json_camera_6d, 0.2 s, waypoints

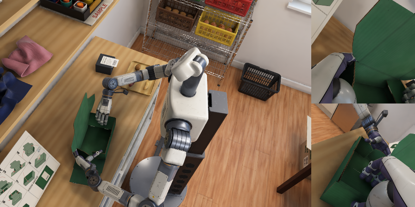R -298 98 1695, -18 76 63, -10 62 -78, 48, tips 15 16 124, 21 78 125, 4 80 125, -13 75 122, -27 77 109. L -379 245 1570, 13 -68 73, 99 16 -3, 96, tips 15 32 111, 23 -118 118, 4 -111 125, -13 -116 118, -32 -112 97. Base. Camera 2366, 15 -59 -79
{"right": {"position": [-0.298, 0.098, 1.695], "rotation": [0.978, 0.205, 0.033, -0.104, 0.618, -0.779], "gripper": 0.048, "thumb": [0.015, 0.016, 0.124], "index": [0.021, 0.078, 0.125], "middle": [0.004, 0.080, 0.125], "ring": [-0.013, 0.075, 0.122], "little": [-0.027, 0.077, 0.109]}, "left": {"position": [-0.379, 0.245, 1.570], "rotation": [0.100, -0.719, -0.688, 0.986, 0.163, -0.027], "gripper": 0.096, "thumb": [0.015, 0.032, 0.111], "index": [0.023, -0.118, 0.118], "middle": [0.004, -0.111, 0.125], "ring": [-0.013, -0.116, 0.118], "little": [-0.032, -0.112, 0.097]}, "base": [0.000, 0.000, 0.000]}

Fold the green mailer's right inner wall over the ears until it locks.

{"right": {"position": [-0.299, 0.098, 1.703], "rotation": [0.981, 0.194, 0.017, -0.127, 0.699, -0.704], "gripper": 0.038, "thumb": [0.015, 0.021, 0.123], "index": [0.021, 0.072, 0.125], "middle": [0.004, 0.075, 0.125], "ring": [-0.013, 0.072, 0.122], "little": [-0.027, 0.075, 0.109]}, "left": {"position": [-0.380, 0.249, 1.576], "rotation": [0.135, -0.714, -0.687, 0.982, 0.187, 0.000], "gripper": 0.096, "thumb": [-0.001, 0.029, 0.110], "index": [0.024, -0.116, 0.119], "middle": [0.005, -0.111, 0.124], "ring": [-0.013, -0.115, 0.118], "little": [-0.032, -0.113, 0.096]}, "base": [0.000, 0.000, 0.000]}
